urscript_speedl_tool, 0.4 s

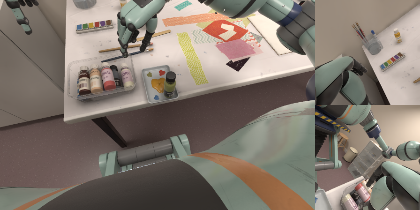R -60 300 309, -26 96 -12, -73 -28 -63, 25, tips 15 19 124, 15 74 125, 6 44 74, -10 40 66. L -334 256 391, 0 100 0, 24 0 -97, 96, tips 15 12 123, 21 -106 124, 4 -106 125, -13 -107 122. Camera 437, 0 90 44, 100 0 0

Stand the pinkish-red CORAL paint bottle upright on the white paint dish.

speedl(in_tool([-0.161, 0.050, 0.078, -0.07, 0.33, 0.73]), a=5) # right
rq_move(189) # right
set_thumb([0.000, 0.000, 0.000]) # right
set_index([0.000, 0.000, 0.000]) # right
set_middle([0.000, 0.000, 0.000]) # right
set_ring([0.000, 0.000, 0.000]) # right
speedl(in_tool([0.000, 0.000, 0.000, 0.00, 0.00, 0.00]), a=5) # left
rq_move(0) # left
set_thumb([0.000, 0.000, 0.000]) # left
set_index([0.000, 0.000, 0.000]) # left
set_middle([0.000, 0.000, 0.000]) # left
set_ring([0.000, 0.000, 0.000]) # left
